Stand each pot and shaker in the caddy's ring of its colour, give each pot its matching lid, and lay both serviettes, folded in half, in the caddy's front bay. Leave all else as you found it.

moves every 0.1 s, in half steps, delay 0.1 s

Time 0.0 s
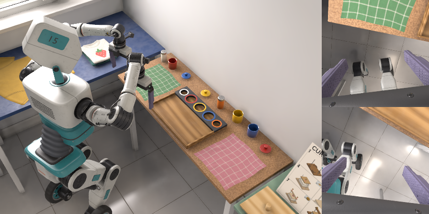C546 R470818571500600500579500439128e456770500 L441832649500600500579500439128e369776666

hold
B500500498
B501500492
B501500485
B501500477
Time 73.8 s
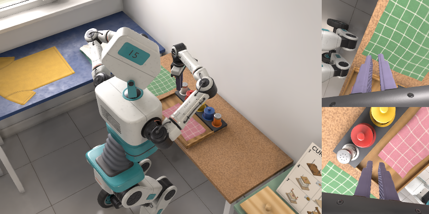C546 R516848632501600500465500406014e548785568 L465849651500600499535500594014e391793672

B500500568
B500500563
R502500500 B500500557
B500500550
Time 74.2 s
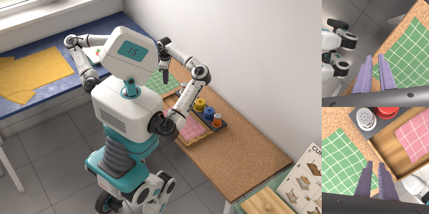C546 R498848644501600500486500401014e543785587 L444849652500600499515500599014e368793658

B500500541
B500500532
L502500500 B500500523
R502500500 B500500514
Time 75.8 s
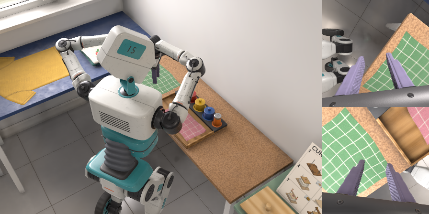C546 R489853652500600500468500405049e541786597 L441853666500600499531501595049e369793657

R509520509500536498500 L547518569502536500500
R509520509500536498500 L547518569502536502500
R511520509501536496500 L547518569502536502500
R511520509501534496500 L547516569502536502500
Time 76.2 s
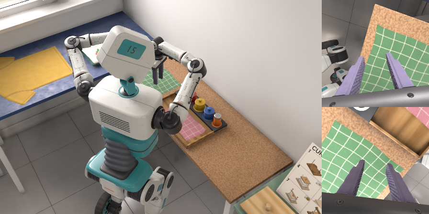C546 R492857654498600499442499418049e541788597 L452858681501600499557500582049e380794662

R513520508500534496500 L547518567502536504500
R513520510500536496500 L547518567502536502500
R513518510502534498500 L544518565500534500500
R509514507502526500500 L535514552502528500500
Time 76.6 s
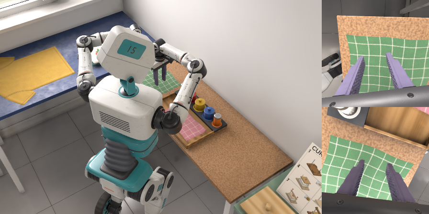C546 R494862656500600500422500437049e541789597 L462862696500600499578500563049e396797665

R507510505500518500500 L525508537502520500500
R504506503500510500500 L513502521
L505502505502502500500
hold
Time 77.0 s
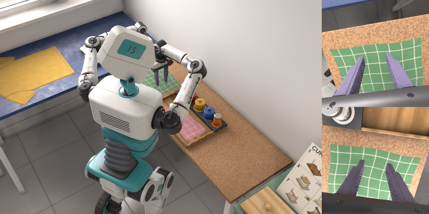C546 R496864657500600500415500447049e542789598 L467864703500600499585501553049e402799666

hold
R500516500 L500514502
R498534500 L500532502e498504500
R500550498 L499550504e498514502
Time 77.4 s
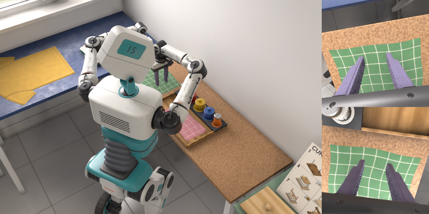C546 R496866657500600500415500447049e542791598 L467866703500600500585500553049e401799666

R500554498 L499556504
R500548500 L498550502502498500500
R498536500 L500536500
R500526500500500498500 L500524500
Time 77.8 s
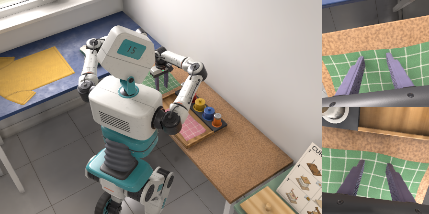C546 R495877657500600500415500447049e542796599 L467877703500600501585500553049e401804667

R500518500500500498468 L500518500500500500468
R500510500500500500500 L500510500
R500508500 L500508500
hold
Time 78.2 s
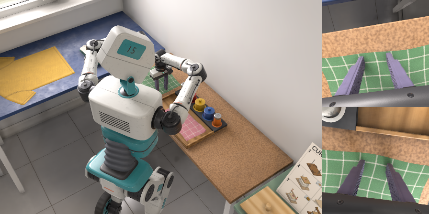C546 R495880657500600500415500447039e542797600 L467879703500600501584499554049e401805667

hold
hold
R502506500500500500491 L502506502500500500491
R502502500500500500491e500492498 L502502502500500500491
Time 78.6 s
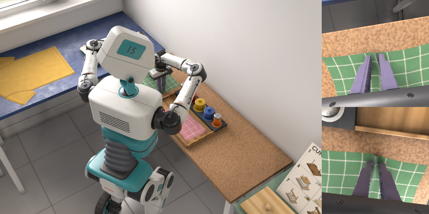C546 R495880657500600500415500447009e542797600 L466879703500600501584500554008e401805667

R502498500500500500495 L500498502500500500495
hold
R500496500 L500496500
R500494500 L500494500
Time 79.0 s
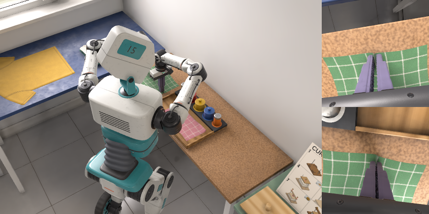C546 R495879656500600500415500447002e542796600 L467879704500600501584500554002e401804667

R500492500 L500492500
hold
hold
hold
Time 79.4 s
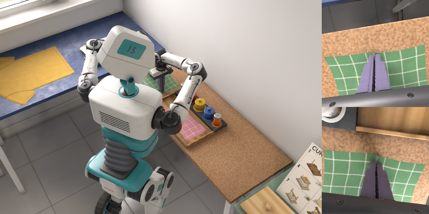C546 R495878656500600500415500447002e542796599 L467878703500600501584500554002e401804667

R500474500 L500476500
R500448500 L500448500
R500422500 L500420498
R502406500 L500404500
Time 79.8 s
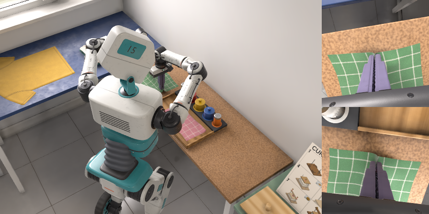C546 R495870656500600500415500447002e542791598 L466870703500600501584500554002e401800666

R500396500 L500398500
R501398496 L501400494
R505408475498500500500 L505408475498500502500
R512424452496500502500 L512422452497500504500e512456484
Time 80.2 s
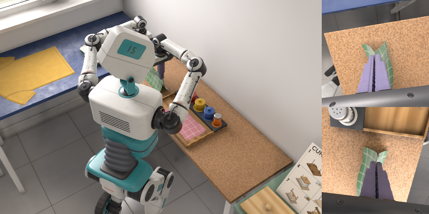C546 R496848656500600500415500447002e541781594 L467848702500600501584500554002e403791664

R521454427495498507500 L519452427495500507500
R525482408493498509500 L523482408493500509500
R526496402493500509500e571492439 L526498400493500509500
R526500398491500509500e566496435 L526498398493498509500
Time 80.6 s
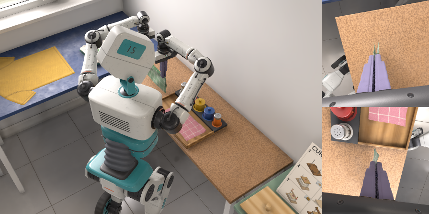C546 R500839638495600498416494446002e555777582 L471839685495600497584506553002e405785661

R526500398491498509500 L524500398493498509500
R526502400491498509500 L526502398491498509500
R526502400491500509500 L526500398491500509500
R526500398491500509500 L526500398493500509500
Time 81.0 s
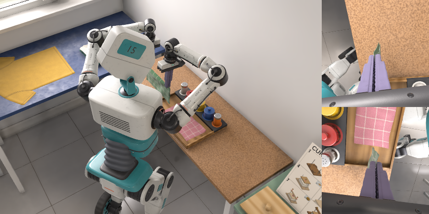C546 R505839616488599493417486446002e568779566 L476839662487599493583514554002e412782660

R528500398491498509500 L524500398493498509500e540482485
R528502400491498509500 L524500400493498509500
R526502398491498509500 L526500400493498509500
R526502400491498509500e533530409 L526500400493500509500
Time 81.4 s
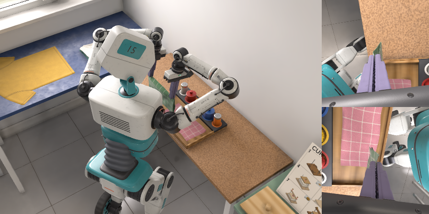C546 R511839594481598488418478447002e578785547 L481839640480597489581523554002e422779656

R526502402491498509500e526530404 L524500402493500509500
R525504408493500509500e521540409 L523504408493498507500
R526522430495500507500e515546424 L526522430495498505500
R527540454 L527540454496500500500
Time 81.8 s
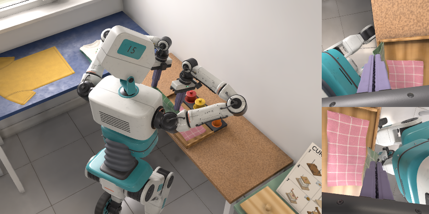C546 R517840573475596485420471447002e582794527 L487840619475595485579530553002e433778651

R532548484500500496500 L532548486501500494500
R535548508505500489500 L535548508505500489500
R537548520506500487500 L537548522507500489500
R539548525508500487500 L538548528508500487500
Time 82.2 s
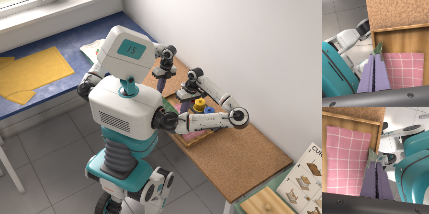C546 R524850571479597485420474447002e583800522 L494850616478597486580526554002e438783651

R540546527510500487500 L539546525508500487500
R539546525510500487500 L539546525508500487500e510510499
R540546527508500487500 L540546527508500487500
R538546528508500487500 L540546527508500487500
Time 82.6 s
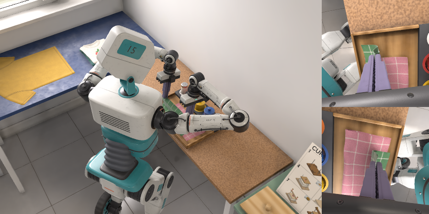C546 R533861576488599492418485445002e584804521 L502861622487599492582515555002e440786651

R538546528508500487500 L538546528508500487500
R537546526509500489500 L537546526508500487500
R535540522509500489500 L533540524509500489500
R529532519507500491512 L527532519507500491512
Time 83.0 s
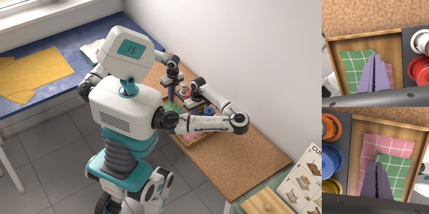C546 R541871582497600497417495445002e584807521 L511871628496600498583504555002e443790651

R515518510505500495500e499500494 L517518510
R506506503 L506506503502500498500
R502498502
hold
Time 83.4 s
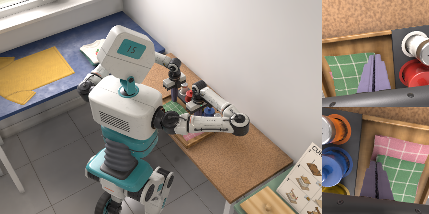C546 R544875584500600500417500445013e584807520 L514875630500600500583500556010e444791651

hold
hold
R500500500
L502500502
R502498502 L504498503
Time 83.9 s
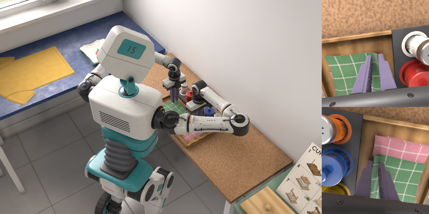C546 R544874584500600500417500445014e584807520 L514874630500600501583500556014e444791651

R506496503 L504496503
R509496507 L507496505
R511498509 L511496509
R515498508 L515498510
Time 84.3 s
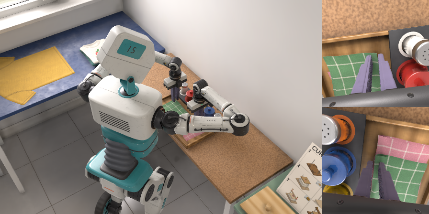C546 R546874585500600500417500445014e584807521 L516874631500600500583500556014e445792650

R515494508 L515496510
R509480505 L509476505
R500460502500500498536 L500452500500500500536
R489436493 L487428492
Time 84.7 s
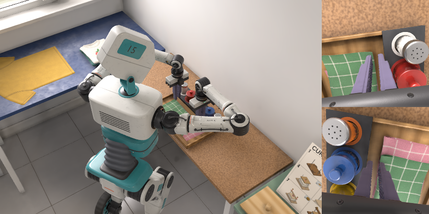C546 R548869586500600500417500445014e584805521 L518868632500600500583500556014e445790649

R480420488 L474412485500500500540
R472414483 L462406489500500500540
R464414482500500500540e493458511 L453410498500500500540
R456420487498500500540 L441424515500500500540
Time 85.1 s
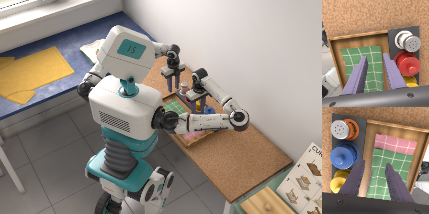C546 R542850583501600501417501445065e583799522 L510848630500600501583499556054e437780650

R453426494498500500540 L433438531500500500540e429468515
R460444499498500502540 L443456531498500502540e443478511
R472464500498500502523 L460470521498500502540
R486484500 L481486510500500502540
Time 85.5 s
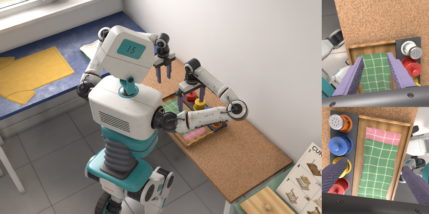C546 R534838582500600500417500445128e581790528 L498837636501600500583499555054e424775653

L494496503500500502540
R500500500 L500500500500500502540
L502500500500500500540
L500500500500500500540
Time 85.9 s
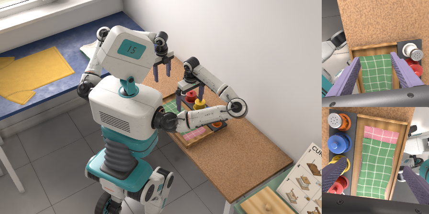C546 R533837582500600500417500445128e581789529 L497837637500600500583500555090e424775653

L500500500500500500538
hold
hold
hold
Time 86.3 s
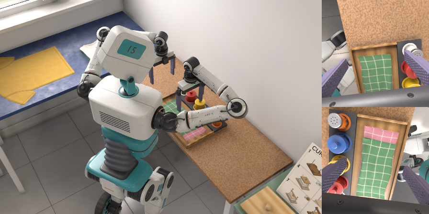C546 R533837582500600500417500445128e581790529 L497837637500600500583500555128e424775653

hold
hold
hold
hold
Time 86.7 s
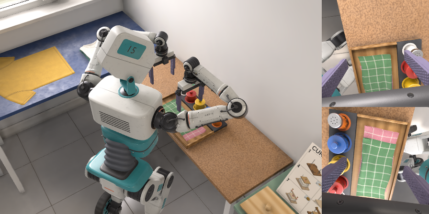C546 R533837582500600500417500445128e581790529 L497837637500600500583500555128e424775653

hold
hold
hold
hold
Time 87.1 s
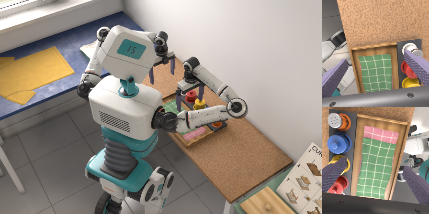C546 R533837582500600500417500445128e581790529 L497837637500600500583500555128e424775653

done
